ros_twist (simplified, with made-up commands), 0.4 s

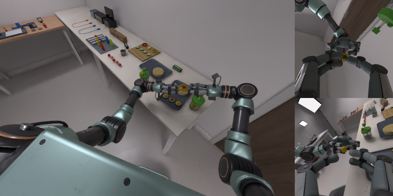R 564 -37 241, 0 97 -26, 87 -13 -48, 22, tips 0 -20 129, 12 19 130, -12 19 130. L 564 3 230, 1 -97 26, 87 -12 -48, 8, tips 0 15 130, 12 -10 130, -12 -9 131. Base. Head 20 53. Camera 124 25 684, 56 21 -80, 34 -94 0

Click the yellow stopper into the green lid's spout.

right_twist: {linear: {x: -0.001, y: 0.061, z: -0.016}, angular: {x: 0.00, y: 0.01, z: 0.00}}
right_gripper: {position: 0.021}
right_thumb: {thumb_x: 0.000, thumb_y: 0.000, thumb_z: 0.000}
right_index: {index_x: 0.000, index_y: 0.000, index_z: 0.000}
right_middle: {middle_x: 0.000, middle_y: 0.000, middle_z: 0.000}
left_twist: {linear: {x: 0.000, y: -0.002, z: -0.001}, angular: {x: 0.02, y: 0.01, z: -0.02}}
left_gripper: {position: 0.000}
left_thumb: {thumb_x: 0.000, thumb_y: 0.000, thumb_z: 0.000}
left_index: {index_x: 0.000, index_y: 0.000, index_z: 0.000}
left_middle: {middle_x: 0.000, middle_y: 0.000, middle_z: 0.000}
cmd_vel: {linear: {x: 0.000, y: 0.000}, angular: {z: 0.000}}
head: {pan: 0.00, tilt: 0.00}
